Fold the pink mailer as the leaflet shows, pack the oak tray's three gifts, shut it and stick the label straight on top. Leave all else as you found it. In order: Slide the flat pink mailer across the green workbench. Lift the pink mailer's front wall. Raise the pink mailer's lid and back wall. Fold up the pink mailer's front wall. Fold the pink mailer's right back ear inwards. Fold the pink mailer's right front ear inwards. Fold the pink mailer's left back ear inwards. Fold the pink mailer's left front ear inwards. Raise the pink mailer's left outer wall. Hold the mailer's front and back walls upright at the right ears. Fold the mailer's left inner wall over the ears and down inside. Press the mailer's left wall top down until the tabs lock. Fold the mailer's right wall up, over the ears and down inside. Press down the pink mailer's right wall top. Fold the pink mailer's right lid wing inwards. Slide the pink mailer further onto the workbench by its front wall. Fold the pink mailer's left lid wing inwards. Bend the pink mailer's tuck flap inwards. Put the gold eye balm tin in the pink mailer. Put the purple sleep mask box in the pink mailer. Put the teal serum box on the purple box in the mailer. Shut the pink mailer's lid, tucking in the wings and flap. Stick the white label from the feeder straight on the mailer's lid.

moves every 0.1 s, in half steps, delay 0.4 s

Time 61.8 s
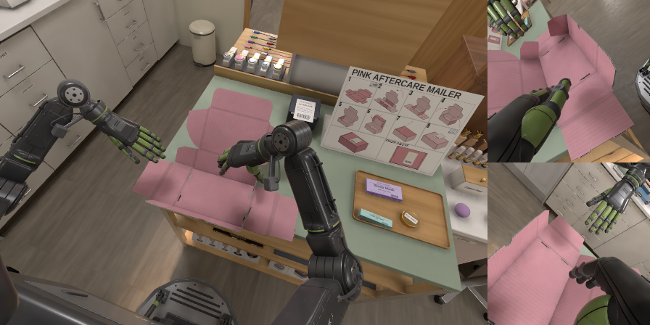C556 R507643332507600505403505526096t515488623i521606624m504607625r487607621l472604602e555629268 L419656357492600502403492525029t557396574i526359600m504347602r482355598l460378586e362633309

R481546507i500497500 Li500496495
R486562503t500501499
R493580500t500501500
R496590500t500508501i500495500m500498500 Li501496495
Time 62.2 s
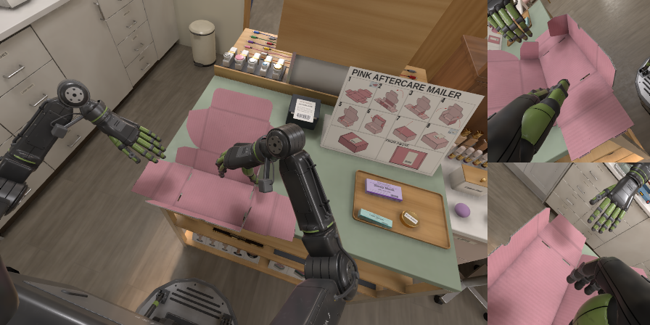C556 R504649334507600505403505526083t515497626i521596626m504595625r487594621l472596607e553632268 L419656357492600502403492525027t555396574i526361603m504347602r482355598l460377585e362633309

R498586499t500503501i500499500m500499500
R501576498t500509501i500497500m500498500
R501560498t500498499i500503500m500501500
R501544498
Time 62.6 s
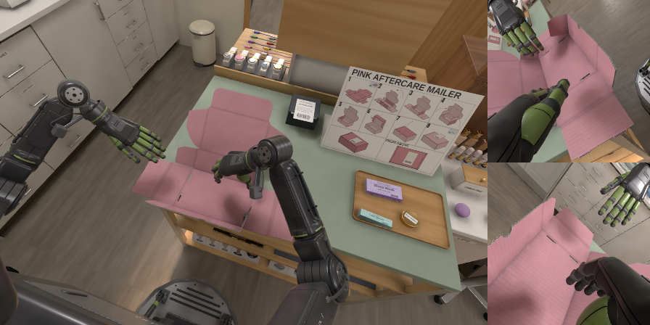C556 R501663335507600505403506526080t515498625i521593626m504593625r487594621l473595607e550639265 L419656357492600502403492525028t555396574i526360601m504347602r482355598l460377585e362633309

R502528497
hold
Ri500506500
R502526497497500493500i500506499
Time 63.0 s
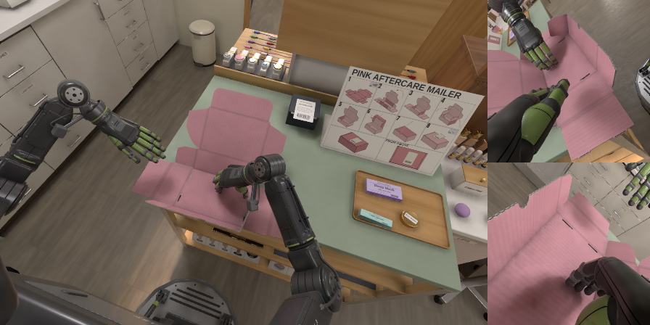C556 R500677335506600506403504525072t515503625i522589626m504592625r487594621l473595607e548643262 L419656357492600502403492525028t555396574i527359600m504347602r482355598l460377585e362633309

Ri499507499
Ri499508499
L500500504502500501500
Ri500508500 L497520543502502504500
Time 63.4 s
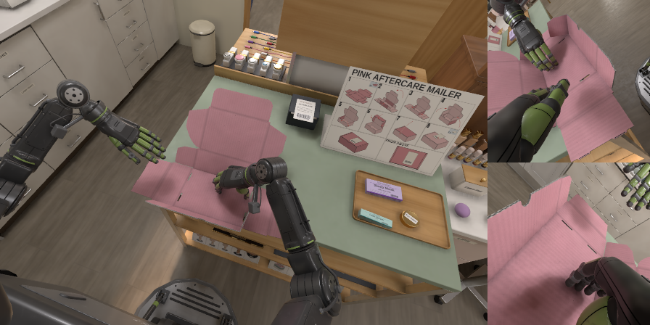C556 R500678335503600507403501525076t515500624i521589626m504593625r487594621l473595607e548643261 L419656357492600502403491525028t555396574i527359600m504347602r482355598l460377585e363633309

Ri500509500 L495542587502504508500
L498554605501504510500
Ri500510499 L504554602504504509500
L517550582503506507500
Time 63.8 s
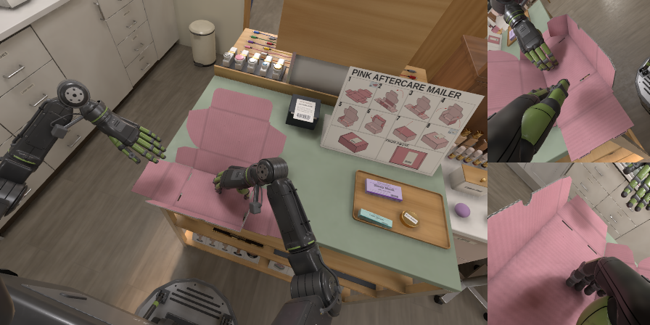C556 R500678335503600507403501525076t515500624i521590625m504593625r487594621l473595607e548643261 L419656358491600503404491525029t555396574i527359600m504347602r482355598l460377585e364632311

Ri500511498 L530546557502506504500
L545542533
Ri500511498 L553534514503504499500i500500499
L544518494504504500500
